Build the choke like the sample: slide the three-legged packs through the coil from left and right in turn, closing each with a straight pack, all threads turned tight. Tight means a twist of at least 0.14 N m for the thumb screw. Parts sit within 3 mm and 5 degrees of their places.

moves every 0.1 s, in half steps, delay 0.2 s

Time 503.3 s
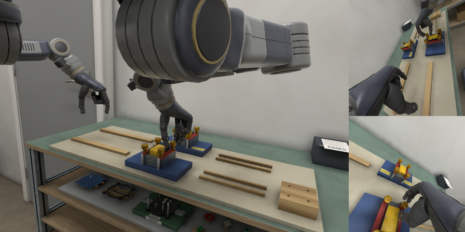C513 R500558416500600499567500574033t515520624i523569627m506568626r490540565l478539559e553491368 L427545455500600500402500479046t515495625i515412626m507457574r490460566l478461560e341499404

R500474496i500499500
R519478488500492500500t501503500i501499499
R542486478500480500500e546478442
R563490465500466500500e563472406
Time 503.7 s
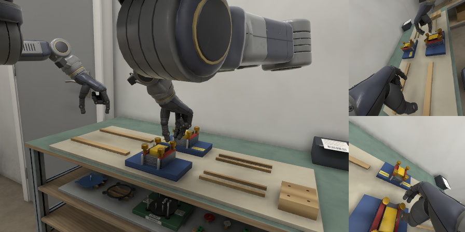C513 R500554416500600499567501574028t515525624i523568626m506567626r490540566l478539559e554489368 L427546455500600500402500479046t515495625i515412626m507457574r490460566l478461560e341499404

R576490455500458500500e571472370
R581490453500456500500e564474347
R583490452500456500500e546474333
R582488454500456500500e522470337
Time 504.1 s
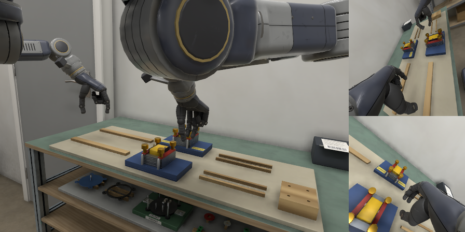C513 R513551410500600499548501588026t515526624i524567625m506567626r490540566l478539559e567483348 L427546455500600500402500479046t515495625i515412626m507457574r490460566l478461560e341499404

R579490456500456500500e504492349
R575490458500458500500e490498370
R571492463500462500500e483490396
R567490465500464500500e480496420
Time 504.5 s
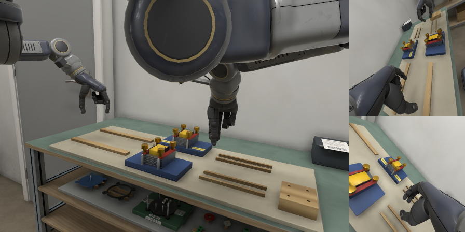C513 R531549400501600499516501599026t515526624i524567625m506567626r490540566l478539559e573479312 L427546455500600500402500479046t515495625i515412626m507457574r490460566l478461560e341499404

R567490465500464500500e482520432
R567490465500464500500e487562441
R560492464500464500500e489572454
R553494468500466500500
